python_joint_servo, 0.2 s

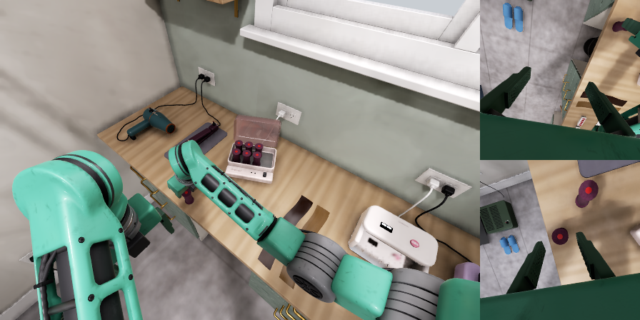R joints -1 11 38 58 146 106 147, 628 -229 96, 33 0 -95, 0 -100 0, 57. L joints -29 12 90 11 119 149 148, 475 -31 272, 0 0 -100, 0 -100 0, 104. Torso joints 306. Camera 247 -59 723, 39 -49 -78, -78 -62 0
right.servo_j([-0.013, 0.197, 0.662, 1.006, 2.544, 1.857, 2.566])
right.gripper.move(0.057)
left.servo_j([-0.513, 0.214, 1.571, 0.188, 2.077, 2.599, 2.592])
left.gripper.move(0.104)
torso.move(0.306)

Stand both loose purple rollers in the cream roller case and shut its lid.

right.servo_j([-0.010, 0.189, 0.647, 1.013, 2.572, 1.808, 2.580])
left.servo_j([-0.513, 0.211, 1.574, 0.189, 2.078, 2.599, 2.591])
